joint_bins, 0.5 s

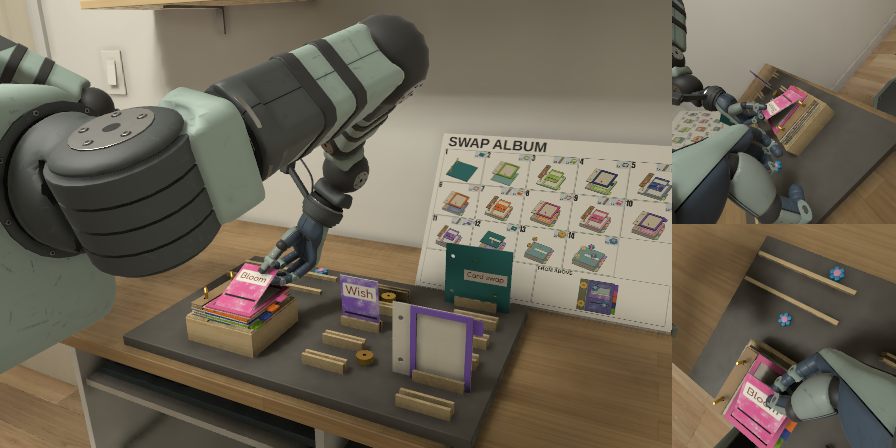R joints 109 19 46 82 31 -48 6, 457 -39 111, -76 48 -43, 53 9 -84, 0, tips 13 33 104, 18 43 105, 3 42 105, -10 40 103. L joints 125 38 34 105 13 -32 -104, 458 139 125, 0 0 -100, 0 100 0, 24, tips 13 -14 91, 14 -64 91, 5 -36 62, -8 -34 55. Torso joints 711. Base. Camera -209 -526 470, 83 45 -33, 47 -88 -3

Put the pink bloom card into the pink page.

126 126 127 127 128 130 128 0 128 128 128 128 128 128 128 128 128 128 128 128 128 128 128 128 128 128 128 76 128 128 128 128 128 128 128 128 128 128 128 128 128 128 128 128
